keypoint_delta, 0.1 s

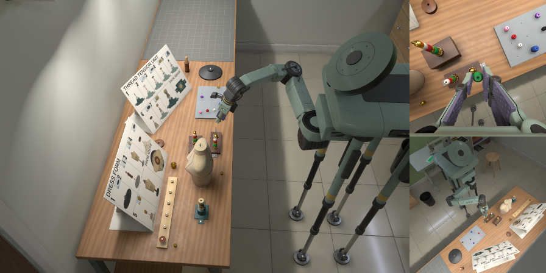R 48 1219 1198, -28 95 15, 46 0 89, 20. Base. Camera 1360, -2 75 66, 100 2 0

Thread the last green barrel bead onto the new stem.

R497507485506500499499501491 B500500500
